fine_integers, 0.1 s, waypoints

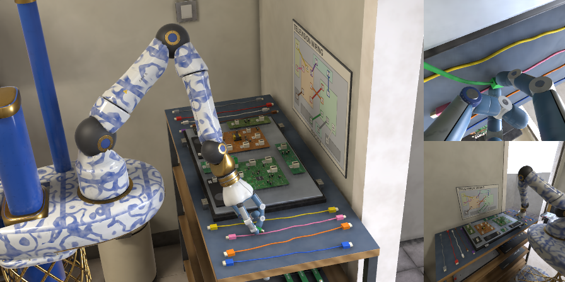R 459 -150 14, 34 -33 -88, 63 -61 48, 23, tips 0 29 102, 9 6 144, -16 10 149. Base. Camera 122 -1456 1053, 15 86 -49, 98 -21 -6
45926,-15045,1382,24614,10340,2653,2254,0,2854,10172,908,570,14370,-1586,963,14894,0,0,0

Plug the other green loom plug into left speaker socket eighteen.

46035,-15037,1249,24653,10372,2701,2999,0,2828,10082,1901,1058,14422,-1938,1058,14794,-1,-41,-3
